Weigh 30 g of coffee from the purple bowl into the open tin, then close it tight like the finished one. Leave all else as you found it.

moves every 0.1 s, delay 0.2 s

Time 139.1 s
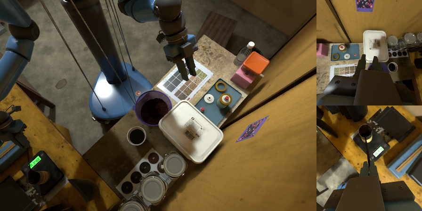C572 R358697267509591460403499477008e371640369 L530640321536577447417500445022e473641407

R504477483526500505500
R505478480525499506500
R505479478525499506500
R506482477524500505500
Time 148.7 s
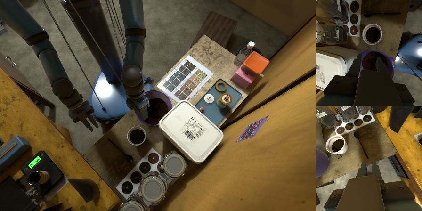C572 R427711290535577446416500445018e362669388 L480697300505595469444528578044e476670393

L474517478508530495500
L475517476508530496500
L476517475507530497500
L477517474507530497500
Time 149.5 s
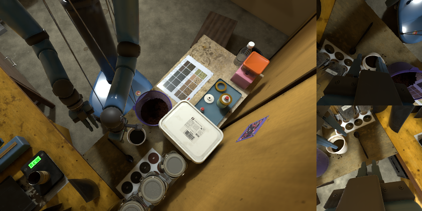C572 R427711290535577446416500445018e362669388 L459713278499600492533508594044e470661362

L487517479505522499500
L492517487503514500500
L497511495501507500500
hold
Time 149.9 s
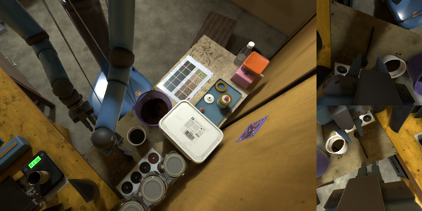C572 R427711290535577446416500445018e362669388 L453720269500600500563500578044e466651347

L500500501
hold
hold
hold
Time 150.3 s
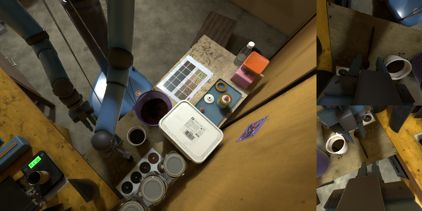C572 R427711290535576446416500445018e362669388 L452721268500600500564500577044e466650346

L496511504500500500478
L492522508
L490528509
L491528507
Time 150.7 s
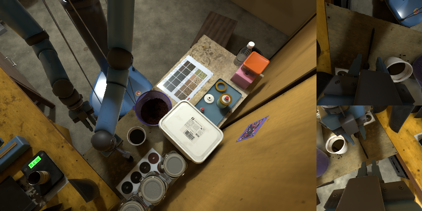C572 R427711290535577446416500445018e362669388 L451726270500600500564500577044e465650347

L495524505
L498518502
L500509500
L500502500
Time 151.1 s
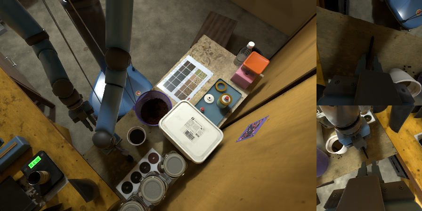C572 R427711290535577446416500445018e362669388 L448737272500600500564500577022e463649345

hold
hold
L500499500500501500478
hold
hold
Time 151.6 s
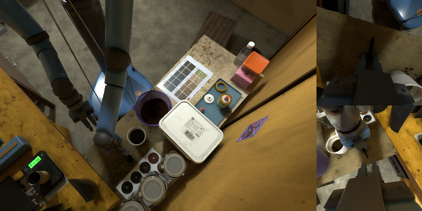C572 R427711290535576446416500445018e362669388 L448738272500600500564500577022e463648345

hold
hold
hold
hold
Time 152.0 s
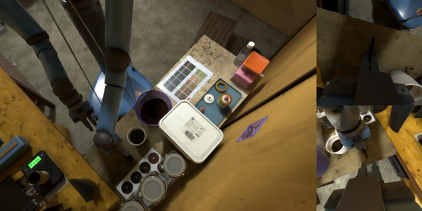C572 R427711290535577446416500445018e362669388 L448738272500600500565500576006e463648345

hold
R496494496504506494540 L500486500
R491487491508512487540 L500471500499498500500
R487483488510516482540 L503462503497489500500
R484483487512518480540 L506459507496480501500
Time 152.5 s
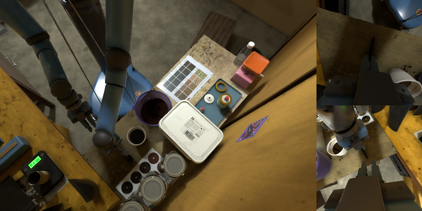C572 R425708288538576448412511453024e363669388 L448731272500600499564501577006e464651348

R482485484512520479540 L510461511494474503500
R481487482512521478531 L512466514493470503500
R481490481512520477500 L515470517492468504500
R480492480512520478500 L517473519492468505500
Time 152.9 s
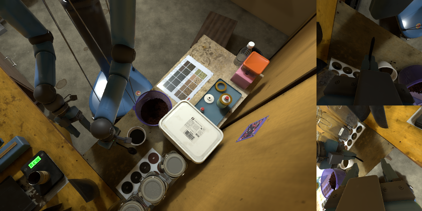C572 R416701280548571449414550489084e368670387 L453713277498599488526512596006e468660361

R479494479512521478500 L520477522492468505500
R479496480512521478500 L521479523492468505500
R478497481512521478500 L522481524492468506500
R478498480511521478500 L523483525492468507500
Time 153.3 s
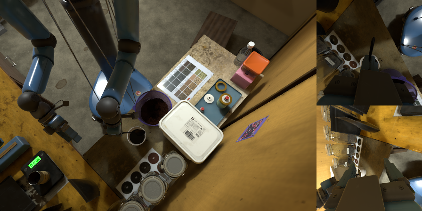C572 R408699272554564446435573521084e371671383 L460704285499597476483524596006e472667376

R478500480510521477500 L524486526492469508500
R477501481510521477500 L524488527491469509500
R477502482510521477500 L525489527491470509500
R476503483510521477500 L525490528491470509500
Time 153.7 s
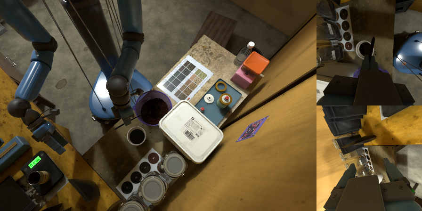C572 R398699263557554438474583550084e372671379 L470697297502593463438530573006e475670393

R476505484510520477500 L525492528490470510500
R476506484509520477500 L525493528490471511500
R476507485508521477500 L525493528490471511500
R476509487508521476500 L526494528489471511500
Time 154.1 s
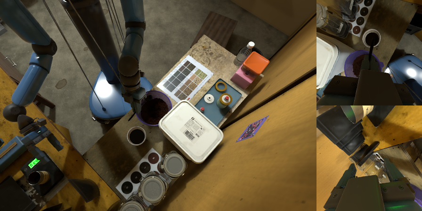C572 R388701256554545428521575563084e372671376 L481693309506587452409525534006e475671412

R475510488507520476500 L526496528488472512500
R475511490507520476500 L525497528488473512500
R476513492506521475500 L522497524490477510500
R475514493506521475500 L517498519492482508500
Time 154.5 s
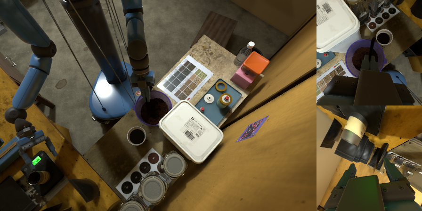C572 R377705250545535418565551557084e372671375 L493691322514580441401509489006e470666432

R476516495505520475500 L510499511496490505500
R478516497504519476500 L503500503499497502500
R481515499504517479500
R485512499503513484500
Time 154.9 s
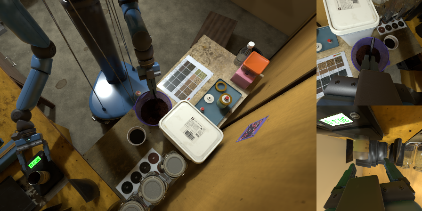C572 R366712248530528409592516535084e372671374 L497690327518577438404500472006e466664438

R492507500501507491500
hold
R500500500500501500500
hold
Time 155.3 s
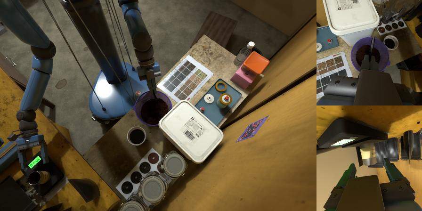C572 R362715248522526406597500523084e372671374 L497691327518577438404500472006e466664438

hold
R500499500
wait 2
R501508494500499500488
R503516485
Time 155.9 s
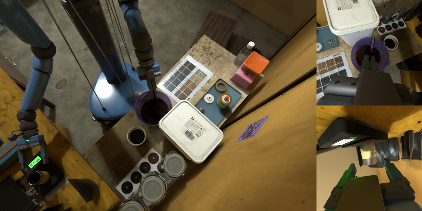C572 R362715248522526406597500523084e372671374 L497691327518577438404500472006e466664438

R505517477 L500500500
R506514473
R507509474
R506505479
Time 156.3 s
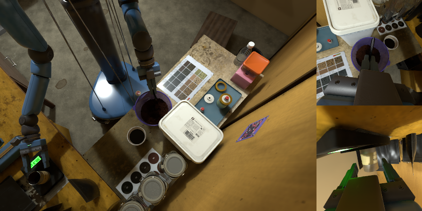C572 R364721240523526406597500524072e369670363 L497691327518577438404500472006e466664438

R503502489
R501501497
hold
hold
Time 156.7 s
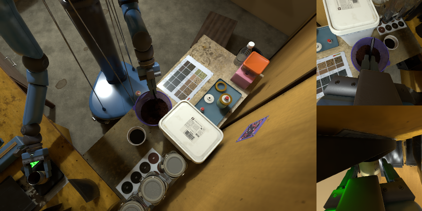C572 R366723233523526406597500524072e368669356 L497691327518577438404500472006e466664438

R500499500500500500460
R500500500500500500460
R500500500500500500460
R500500500500500500460
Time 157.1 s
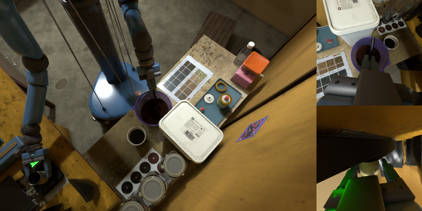C572 R366724233523526406597500524062e368669356 L497691327518577438404500472006e466664438

R500499500500500500490
R500499501500500500490
R500499501500500500490
R500500500
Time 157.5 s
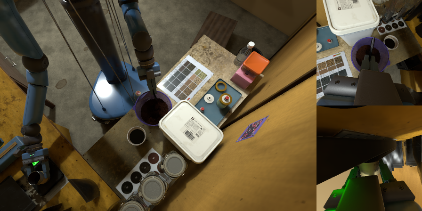C572 R366723233523526406597500524054e368669356 L497691327518577438404500472006e466664438

hold
hold
hold
hold
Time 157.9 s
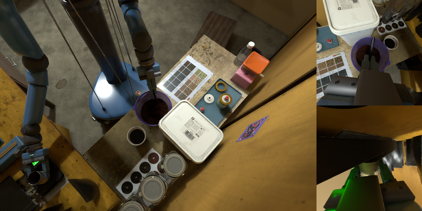C572 R366724233523526406597500524055e368669356 L497691327518577438404500472006e466664438

hold
R500488500
R501477501
R506472507500501500500
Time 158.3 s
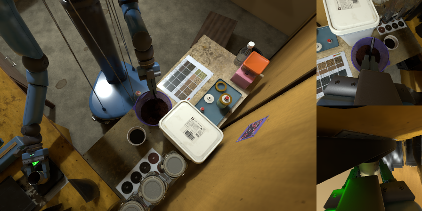C572 R366722233523526406597500524055e368670357 L497691327518577438404500472006e466664438

R513472513
R523478522499502500500
R532485530499502500500
R539487536
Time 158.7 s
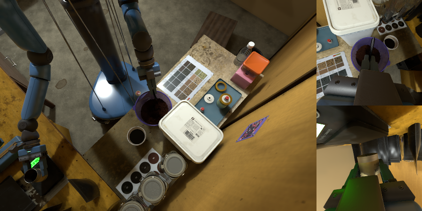C572 R374710240520526406598500521055e371671369 L497691327518577438404500472006e466664438

R544486540500498500500
R547486542500494500500
R548486542500491499500
R548487541500486499500
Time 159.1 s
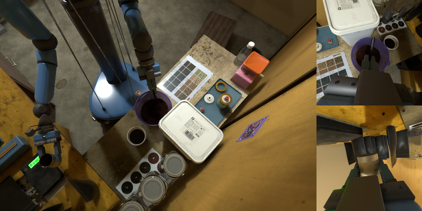C572 R390705256523526406597501524055e371670388 L497691327518577438404500472006e466664438

R547488540500483500500
R543489536500481500500
R538490532500480499500
R534490529500480499500
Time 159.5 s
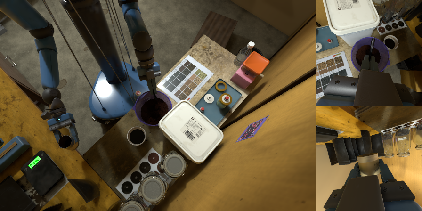C572 R410700274544527414589501546055e366667400 L497691327518577438404500472006e466664438

R532492528500480500500
R530493526500480500500
R529493525500480499500
R527493524500481499500
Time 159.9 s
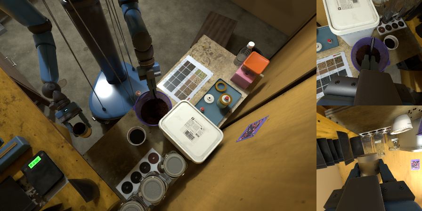C572 R423696286567527430572500569055e364666403 L497691327518577438404500472006e466664438

R525493523500481500500
R521494520500484500500
R516496515500488500500
R509498508500493499500
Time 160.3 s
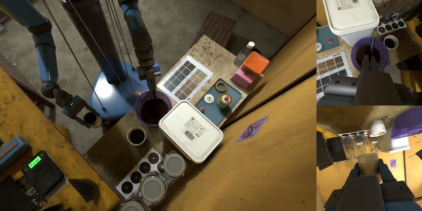C572 R434694296583527450552500586055e364666401 L497691327518577438404500472006e466664438

hold
hold
hold
hold
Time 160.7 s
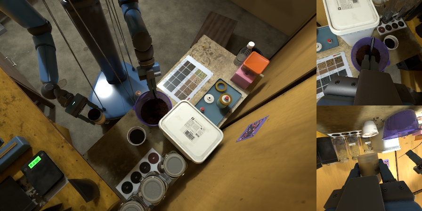C572 R436693298586526455546500589055e364667400 L497691327518577438404500472006e466664438

hold
hold
B499501500
B498505499
R500499501 B496510498
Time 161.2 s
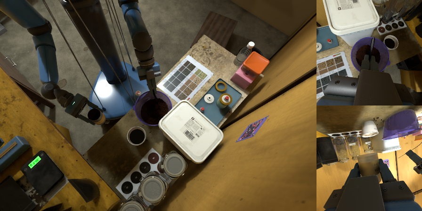C572 R436693298586526455546500589055e364667401 L497691327518577438404500472006e466664438

B493515497
B490520497
B488526496
B486530496
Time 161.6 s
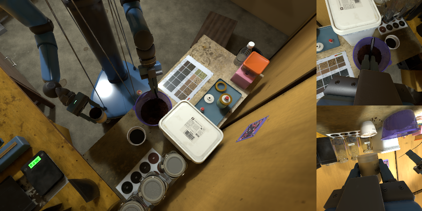C572 R439693301585526455547499588055e369667406 L500691330518577438404500472006e471664442

B484533495
B483536494
B482539493
B481542493
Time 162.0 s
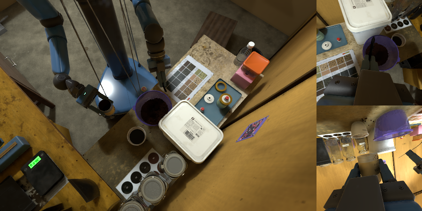C572 R449693311585526454548500588055e381667417 L511691339517577438403500474006e484664452

B480544493
B479545493
B479545493
B479545493
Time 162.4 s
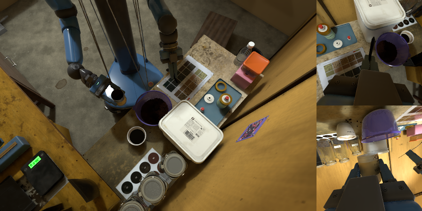C572 R465693326584526452550500586055e397667431 L527691352515577438403500476006e501664464

B479545492
B480544492
B481542493
B482540494
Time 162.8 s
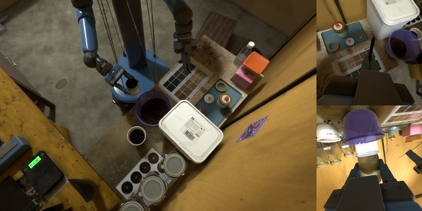C572 R478693338582526450552500585055e415667446 L541691362514577437402500478006e519664477

B483537494
B484534495
B486529495
B488525496
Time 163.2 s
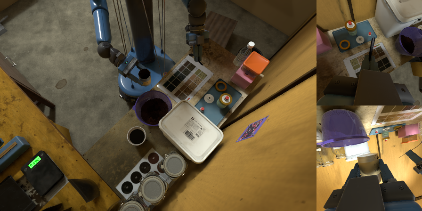C572 R491693349581526448554500584055e429667458 L554691372513577437402500480006e534664487

B490521497
B492516498
B495511498
B498505499
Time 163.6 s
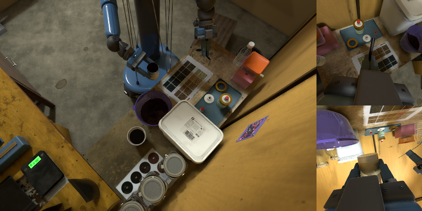C572 R499693356581526447555500584055e438667465 L563691379512577437402500481006e542664493

hold
hold
hold
hold
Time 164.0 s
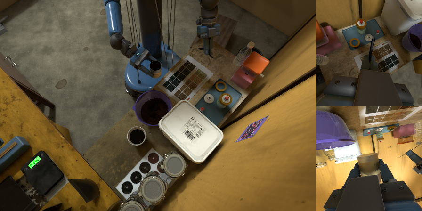C572 R501693357581526447555500584055e439667466 L564691380512577437402500481006e544664493

hold
L509506497504496501500
L516513493509492502500
L521520492512489503500
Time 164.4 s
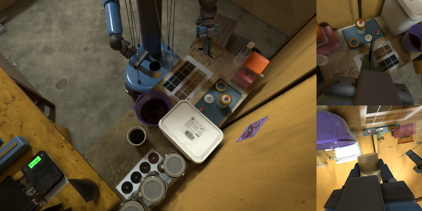C572 R501693357581526447555500584055e439667466 L565691380512577438402500481006e544664491

L524524492514487504500
L526526497514486505500
L525527502514485506500
L522528509514485507500
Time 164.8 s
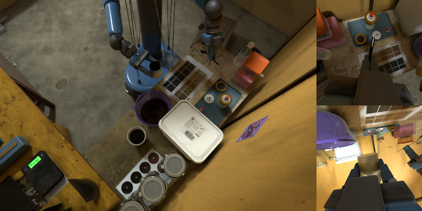C572 R501693357581526447555500584055e439667466 L576702376517589458408499461006e545669476

L519527515514486507500
L515527520513486508500
L512526524512486509500
L508524528512486509500
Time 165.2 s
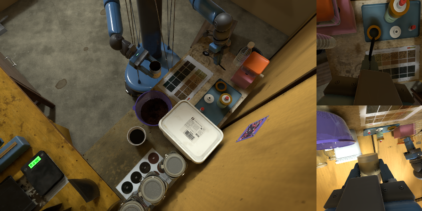C572 R501693357581526447555500584055e439667466 L584713381514597478417499444006e547671466

L505522529511487509500
L502521523508491507500
L501519515505494505500
L500511508503497502500
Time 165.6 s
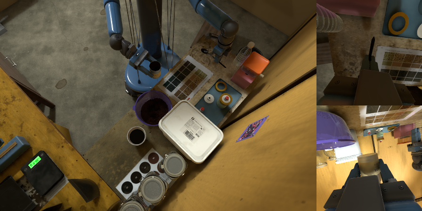C572 R501693357581526447555500584055e439667466 L587723393503600497430499428006e546671464

hold
hold
hold
hold
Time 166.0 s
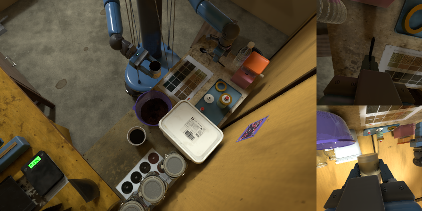C572 R501693357581526447555500584055e439667466 L587727396500600500433500426006e546671464

L500512499
L500523498
L501523498
L501518499
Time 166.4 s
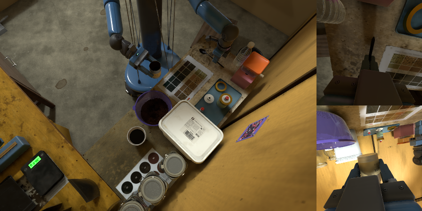C572 R501693357581526447555500584055e439667466 L587734395500600501433500426006e547671464

L500510500
hold
hold
hold
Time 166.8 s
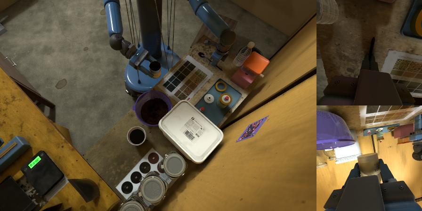C572 R501693357581526447555500584055e439667466 L587738395500600500433500426006e547671463

L500500500500500500516
hold
hold
hold
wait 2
